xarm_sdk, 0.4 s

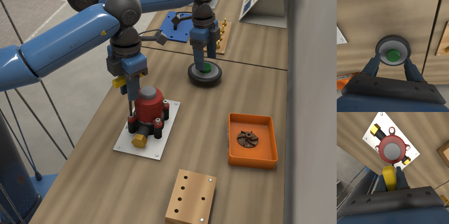R 376 101 150, -1 0 -100, 87 -50 -1, 22. L 489 412 72, 15 -3 -99, 22 98 0, 66. Base. Camera 692 -474 711, -25 67 -70, 93 36 2
right.set_servo_cartesian([376.2, 101.0, 150.3, -179.6, 0.0, 60.0])
right.set_gripper_position(195)
left.set_servo_cartesian([489.1, 412.2, 71.6, -180.0, 9.1, 167.5])
left.set_gripper_position(597)
base.move(0.0, 0.0, 0.0)

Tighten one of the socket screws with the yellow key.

right.set_servo_cartesian([375.3, 101.1, 157.6, -180.0, 0.1, 87.8])
right.set_gripper_position(0)
left.set_servo_cartesian([488.9, 411.9, 71.9, -179.9, 9.0, 167.5])
